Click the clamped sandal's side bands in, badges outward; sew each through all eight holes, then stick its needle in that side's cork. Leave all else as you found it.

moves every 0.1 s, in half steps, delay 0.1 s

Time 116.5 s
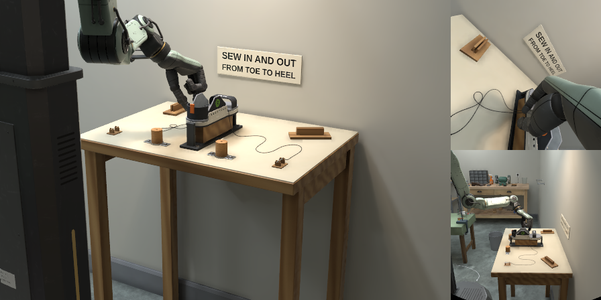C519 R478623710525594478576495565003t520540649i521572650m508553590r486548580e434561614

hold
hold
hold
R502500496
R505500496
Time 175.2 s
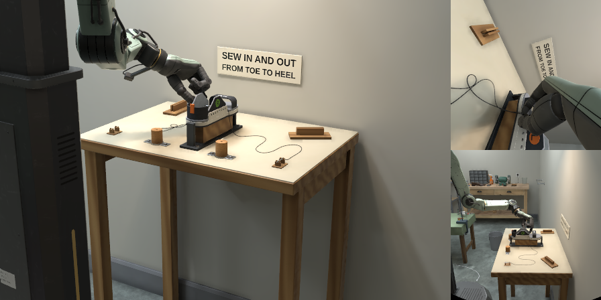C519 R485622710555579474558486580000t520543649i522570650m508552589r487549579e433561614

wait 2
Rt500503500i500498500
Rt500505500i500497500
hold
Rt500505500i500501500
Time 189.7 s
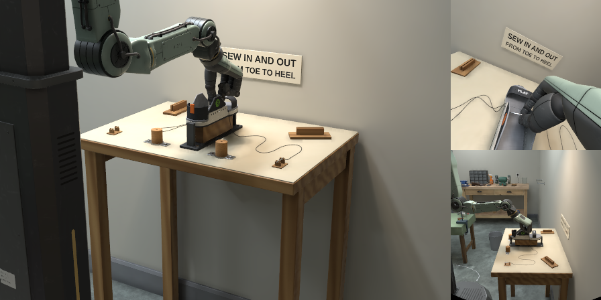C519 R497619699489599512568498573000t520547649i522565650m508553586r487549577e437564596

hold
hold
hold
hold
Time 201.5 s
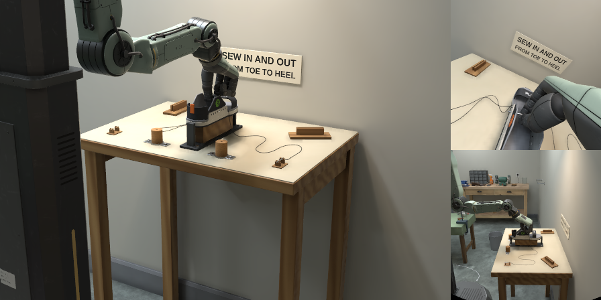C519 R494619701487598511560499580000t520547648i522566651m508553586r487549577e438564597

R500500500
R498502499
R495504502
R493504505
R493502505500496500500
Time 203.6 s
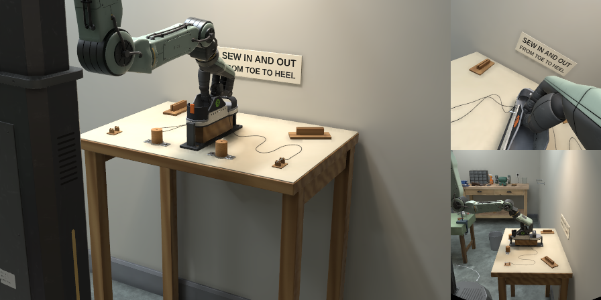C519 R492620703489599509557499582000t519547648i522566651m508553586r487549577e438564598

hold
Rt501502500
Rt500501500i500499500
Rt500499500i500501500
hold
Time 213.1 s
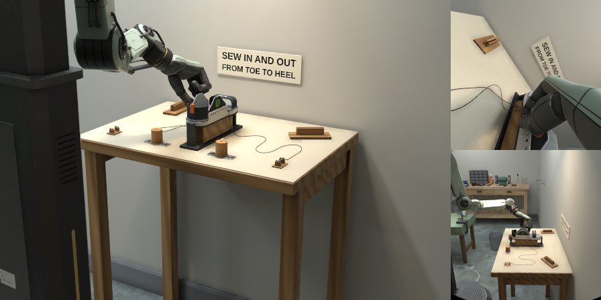C519 R482623708542589483558489581001t519541649i521570651m508553589r487548580e434563606

Ri500499500
Rt500501500i500499500
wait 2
R497488501497500496500
R495476502492500489500
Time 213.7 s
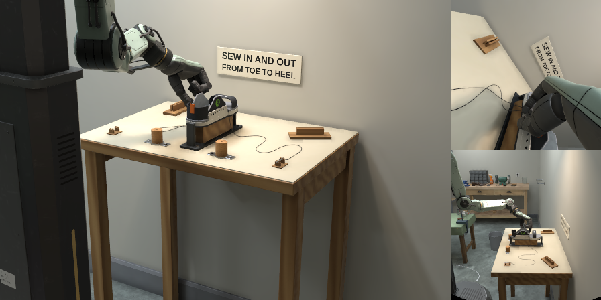C519 R482623708542589483558489581002t520541649i521572650m508553590r487548580e434563606

R494476503488500480500
R494484503485500473500
R494486503485500473500
R494486503486500476500
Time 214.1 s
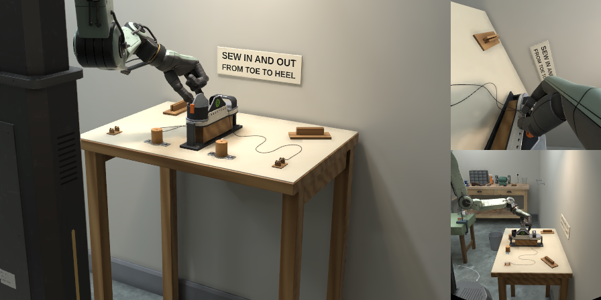C519 R482619708551583477556487582002t519541649i521572650m508553590r487548580e433562609

R497492501490500485500
hold
hold
hold
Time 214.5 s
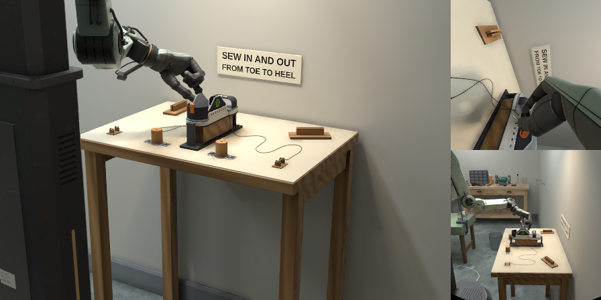C519 R481616708563572471554486583002t519541649i521572650m508553590r487548580e432561613

hold
hold
hold
R501510498
R504518497498498499500
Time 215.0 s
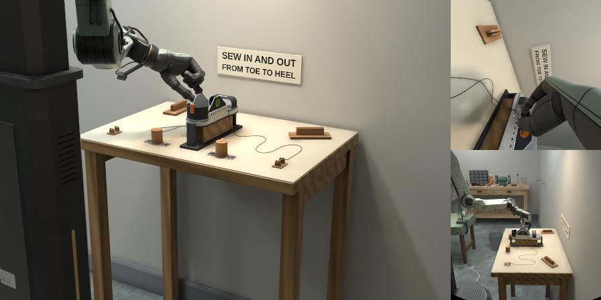C519 R481616708563572471554486583002t519541649i521572650m508553590r487548580e432561613

R506520497
R504520497498498499500
R504520497498496499500
R504518497
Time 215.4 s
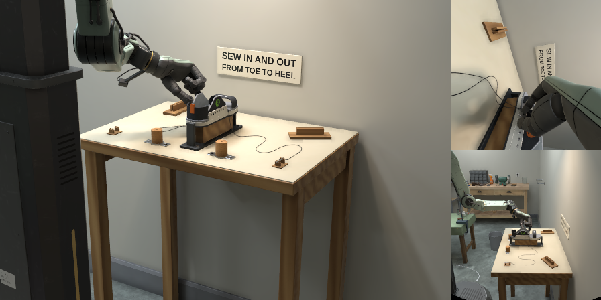C519 R482621707564571471553487584002t519541649i521572650m508553590r487548580e432561613

R502512496
Rt500499500
hold
R503502499
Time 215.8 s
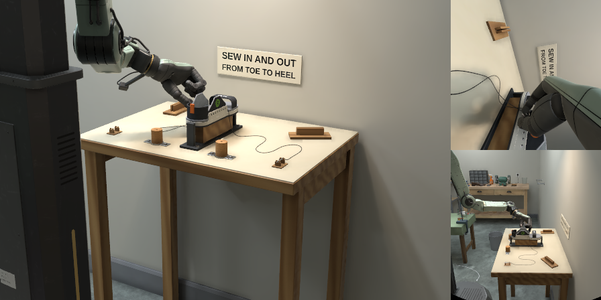C519 R483623707564571471552487584002t520542649i521572650m508553590r487548580e432561613

hold
hold
Rt499498500
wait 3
R504500497
hold
Ri500501500
Rt499501501i500498500
Rt499504500i500495500
hold
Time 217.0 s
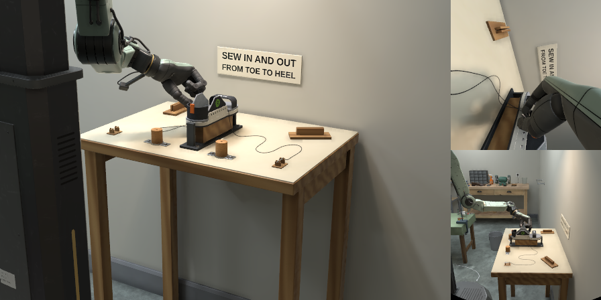C519 R483623707564571471552487584002t520541648i521571650m508553590r487548580e432561613

Rt499506500i501494500
Ri501495500
Rt499506500i501495500
Rt499508499i501494499
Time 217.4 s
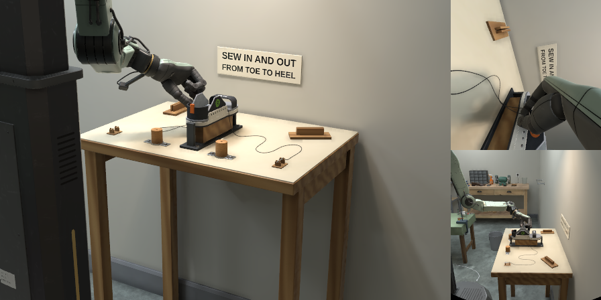C519 R482623707564571471552487584000t521543650i522565651m508553590r487548580e432561613

Rt499506498i500497499
Rt499510497i501492498m500500498r500500498
Rt499510497m500499496r500500496
hold
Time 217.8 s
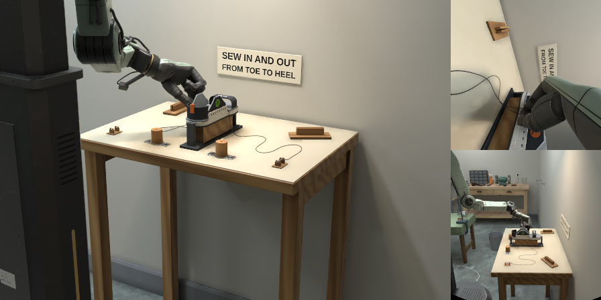C519 R483623707564571471552487584000t521544650i522563651m508553589r487548580e432561613

Rm500500496r500500496
Rm500500496r500500497
Rm500500496r500500497
R502502501m500500497r500501497
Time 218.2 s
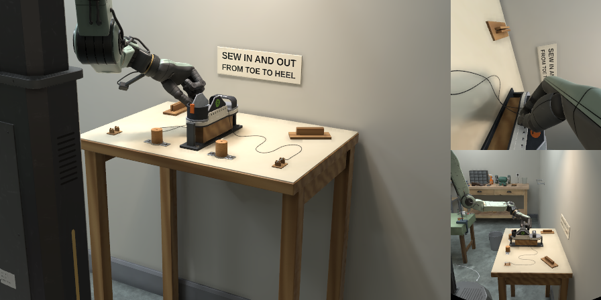C519 R483623707564571471552487584000t521545650i522563651m508552584r487548575e432561613

R492502502
R480500507
R468500512502498501500t501507498i501494498m500501499r500501500
R459494516505498507500t501507498m500501500
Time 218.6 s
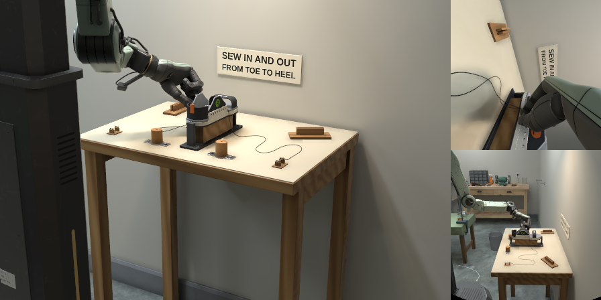C519 R481623708564571471552487584000t519546649i522564651m508552581r487549572e431561613

R449476522511498517500m500500501r500500501
R440462526515496527500
R437458527516494529500
R433458530517496528500
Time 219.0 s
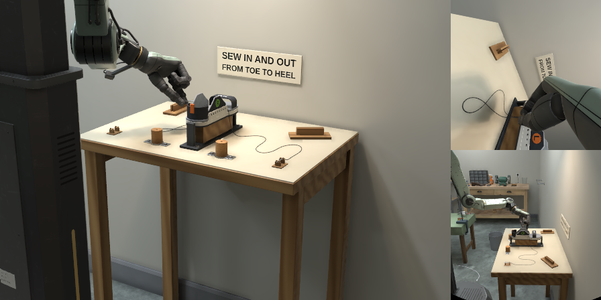C519 R471620712558578477552487585000t519546649i522564651m508553581r487550572e430561612

R426458535514496524500
R420460538512496520500
R417462539509498516500
R416464536506498515500
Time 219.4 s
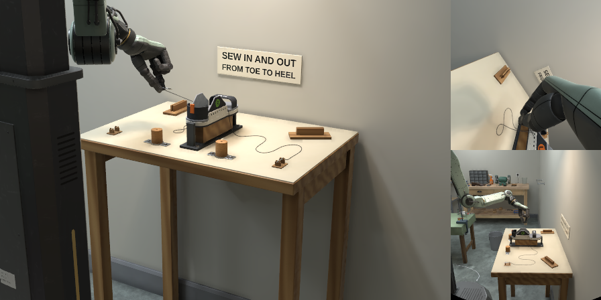C519 R452610720540591489551487585000t519546649i522564651m508553582r487550573e428561613

R416464536505498512500
R415466538506500510500
R414466540505500507500
R413466539503498506500
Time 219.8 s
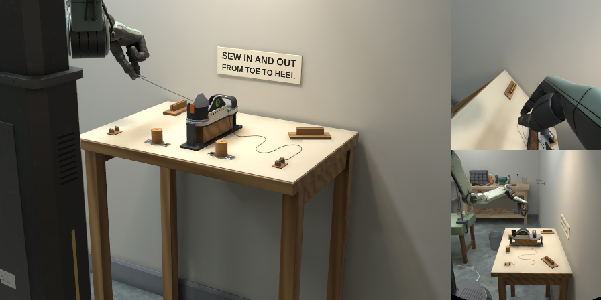C519 R435603727533594493551488585000t519546649i522564651m508553582r487550573e423559621

R414468537503498506500
R414468537503500506500i501493498
R413468539503500506500t500508498i501492498
R413468539503498506500m500500499r500500499
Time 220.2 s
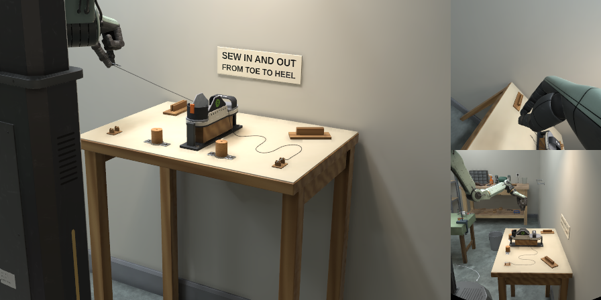C519 R415596736529596497551488585000t519546649i522564651m508553582r487550573e415553631

R413468539503498506500
R413468539503500506500t501509498i501492498r500501499
R413466539503500506500
R411466538502498505500
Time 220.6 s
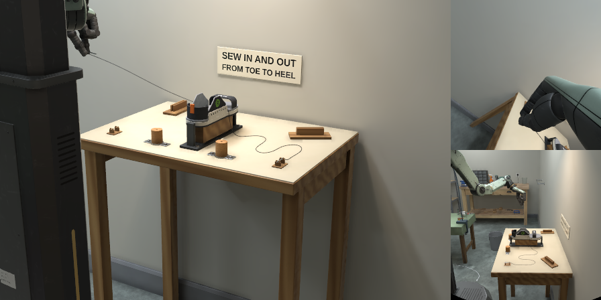C519 R393588745524597499551488585000t518546650i522562650m508553581r487550572e405545641

R412468536502498505500
R420470534503498506500
R437476527
R457482520
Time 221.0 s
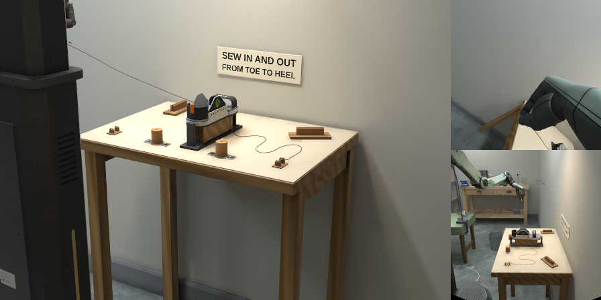C519 R374581753521598501551489585000t518547650i522564651m508553581r487550571e394533651

R469486515502500501500
R478492511t502507498i501492498m500500499
R489496503i501493498m500501500
Rm500500501r500499501
